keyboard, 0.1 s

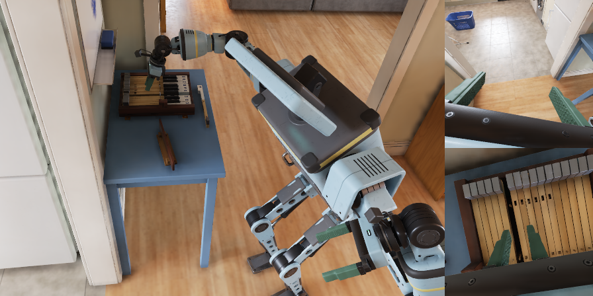R -253 1011 1454, -34 94 -6, -18 0 98, 28. L 290 743 461, -82 57 -3, 12 23 97, 110. Base. Camera 1095, 6 68 73, 100 -8 0

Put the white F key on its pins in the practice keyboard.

R> d17 r3 s4 i1 q6 l1
